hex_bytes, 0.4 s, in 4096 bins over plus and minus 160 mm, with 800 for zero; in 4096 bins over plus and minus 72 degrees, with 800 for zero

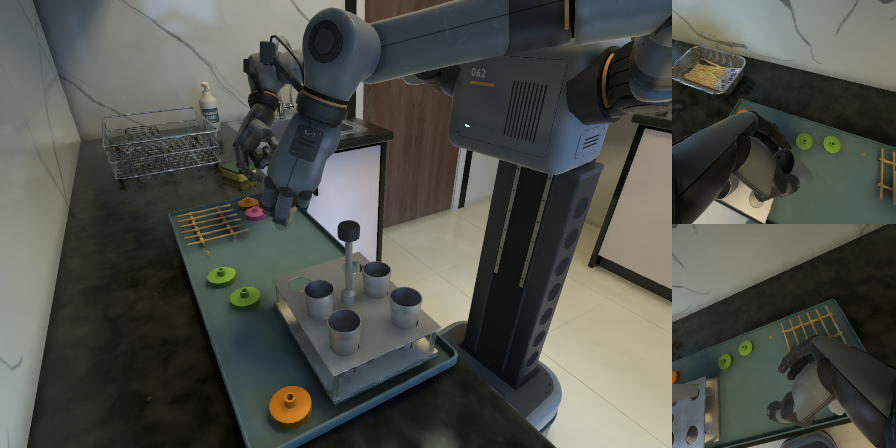R -150 271 752, 48 59 -65, -79 61 -3, 44, tips 17 16 124, 26 77 124, 6 77 125, -13 40 66. L -81 234 514, -20 81 55, 29 -49 82, 33, tips 16 -20 124, 26 -70 125, 6 -71 125, -14 -43 56. Base. Camera 428, -1 48 88, 100 2 0

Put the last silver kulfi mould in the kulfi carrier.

55180C6FB57E5637528998008008008008008008008008008008008006E96B77E9A1165F8A4CE8800800800800800800800800800800800800800800800
